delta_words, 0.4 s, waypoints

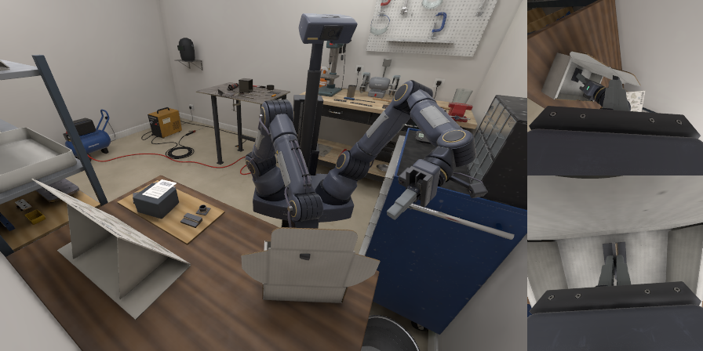R 111 607 412, -1 97 -26, -100 0 4, 4. L 299 352 405, -73 50 -47, -42 -87 -27, 0. Base. Camera 640, 1 53 85, 100 -1 0

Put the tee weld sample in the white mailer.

R left 2 down 5 away 1 close 4 L right 0 tipaway 0 open 1 B500500500
